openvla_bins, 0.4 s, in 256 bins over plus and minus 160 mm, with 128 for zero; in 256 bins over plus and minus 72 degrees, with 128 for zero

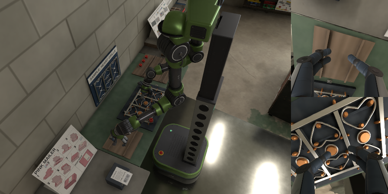R 11 4 1762, 9 60 79, 66 -63 41, 42, tips 0 -30 146, 12 29 147, -12 29 146. L -175 308 1494, 3 64 76, -97 -17 19, 41, tips 0 30 145, 12 -29 147, -12 -29 147. Base. Camera 2211, -4 -65 -76

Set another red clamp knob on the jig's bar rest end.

115 62 185 129 144 147 84 128 128 128 128 128 128 128 128 128 128 128 128 128 128 128 84 128 128 128 128 128 128 128 128 128 128 128 128
